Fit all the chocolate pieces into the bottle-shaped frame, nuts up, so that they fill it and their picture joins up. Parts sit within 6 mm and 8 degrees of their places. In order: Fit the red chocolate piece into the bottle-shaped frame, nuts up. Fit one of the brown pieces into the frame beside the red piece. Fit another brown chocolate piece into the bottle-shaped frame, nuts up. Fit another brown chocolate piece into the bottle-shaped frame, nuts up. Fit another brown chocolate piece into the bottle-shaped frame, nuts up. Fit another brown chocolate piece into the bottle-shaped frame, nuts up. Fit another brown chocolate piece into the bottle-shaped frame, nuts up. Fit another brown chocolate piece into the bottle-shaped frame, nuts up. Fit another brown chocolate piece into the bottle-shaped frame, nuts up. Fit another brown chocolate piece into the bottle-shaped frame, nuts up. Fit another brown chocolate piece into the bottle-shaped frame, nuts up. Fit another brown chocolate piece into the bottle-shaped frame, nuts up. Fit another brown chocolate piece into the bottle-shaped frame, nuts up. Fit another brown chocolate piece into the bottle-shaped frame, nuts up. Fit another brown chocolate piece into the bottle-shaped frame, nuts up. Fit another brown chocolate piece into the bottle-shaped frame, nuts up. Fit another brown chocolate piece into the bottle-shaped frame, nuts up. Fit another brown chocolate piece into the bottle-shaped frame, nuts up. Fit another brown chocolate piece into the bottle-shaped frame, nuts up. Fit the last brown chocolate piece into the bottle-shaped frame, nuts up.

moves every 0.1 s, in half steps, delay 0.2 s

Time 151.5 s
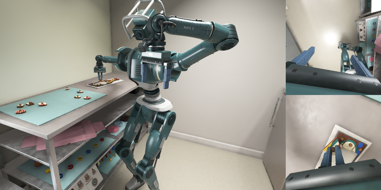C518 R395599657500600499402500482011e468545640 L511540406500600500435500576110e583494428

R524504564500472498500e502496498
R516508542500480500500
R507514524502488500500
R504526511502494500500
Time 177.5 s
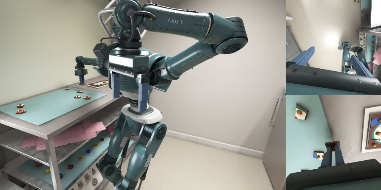C518 R360599626500600500547500588011e429545595 L493540362500600501435500576110e564494384

B443471500
B440470500
B439469499
B441469499
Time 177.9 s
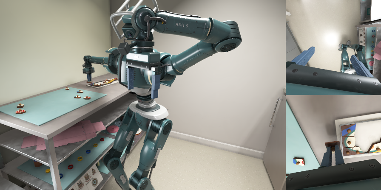C518 R371599652500600500547501588011e439545620 L503540387500600500435500576110e574494409

B443471500
B447473500
B453476500
B460479500
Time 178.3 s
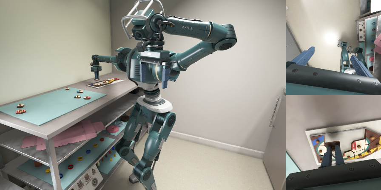C518 R381600678500600499547501588011e449545646 L513539413500600500435500576110e584494434

B468484500
B476488499
B486493499
hold
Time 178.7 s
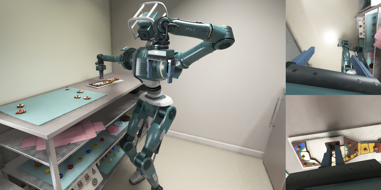C518 R388600693500600499547501588011e456545661 L519539428500600500435500576110e590494449

hold
hold
hold
hold
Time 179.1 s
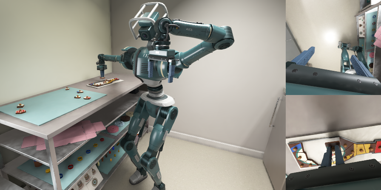C518 R388599694500600500547501588011e456545662 L519540429500600500435500576110e590494451

hold
hold
R501514496
R499530494
